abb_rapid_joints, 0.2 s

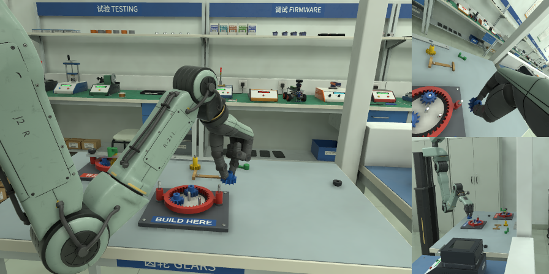R joints 44 5 132 2 -98 -4, 432 -306 126, 1 -4 -100, 77 -64 4, 3, tips 19 41 149, 21 72 150, 9 54 76, -14 52 67. Torso joints 613. Base. Camera -249 -301 415, 96 8 -29, 8 -100 2
MoveAbsJ [43.9,5.4,131.8,1.7,-98.1,-4.0], vmax, fine, tool0;
g_MoveTo 2.7;
Set_thumb [19.3,41.3,148.5];
Set_index [21.2,72.1,149.7];
Set_middle [8.5,54.0,76.0];
Set_ring [-13.6,51.7,67.2];
Set_torso [613.3];
Set_base [0.0,0.0,0.0];

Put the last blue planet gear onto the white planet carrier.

MoveAbsJ [37.0,0.8,135.2,-2.4,-97.4,0.9], vmax, fine, tool0;
g_MoveTo 0.4;
Set_thumb [20.5,56.9,143.5];
Set_index [23.3,58.1,144.8];
Set_middle [8.5,54.0,75.9];
Set_ring [-13.6,51.1,67.2];
Set_base [-0.1,0.0,0.0];
